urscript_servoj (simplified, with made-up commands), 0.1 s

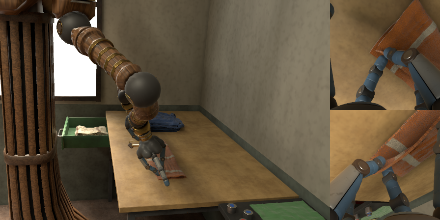R joints 65 74 -143 130 12 -66 97, 460 -252 838, 42 0 -91, 91 0 42, 0, tips 0 -12 182, 122 0 175, -2 5 181, -116 0 177. L joints 56 63 -137 128 14 -78 -84, 463 149 839, 42 0 -91, 91 0 42, 0, tips 0 10 180, 116 0 177, -3 -9 180, -115 0 177. Torso joints 474. Base. Camera 100 -1510 1484, 27 93 -26, 96 -26 7
right: servoj([1.1316, 1.2895, -2.5015, 2.2679, 0.2056, -1.1492, 1.6847])
right: rq_move(255)
right: set_thumb([0.000, -0.012, 0.182])
right: set_index([0.122, 0.000, 0.175])
right: set_middle([-0.002, 0.005, 0.181])
right: set_ring([-0.116, 0.000, 0.177])
left: servoj([0.9743, 1.1006, -2.3848, 2.2378, 0.2385, -1.3660, -1.4620])
left: rq_move(255)
left: set_thumb([0.000, 0.010, 0.180])
left: set_index([0.116, 0.000, 0.177])
left: set_middle([-0.003, -0.009, 0.180])
left: set_ring([-0.115, 0.000, 0.177])
set_torso([0.474])
set_base([0.000, 0.000, 0.0000])

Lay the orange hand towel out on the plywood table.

right: servoj([1.1328, 1.2851, -2.5047, 2.2659, 0.1997, -1.1494, 1.6855])
right: set_thumb([0.000, 0.007, 0.171])
right: set_index([0.128, 0.000, 0.170])
right: set_middle([0.000, -0.019, 0.168])
left: servoj([0.9748, 1.0983, -2.3891, 2.2363, 0.2340, -1.3650, -1.4601])
left: set_thumb([0.000, -0.005, 0.171])
left: set_middle([0.000, 0.012, 0.167])
set_base([0.000, 0.000, 0.0003])
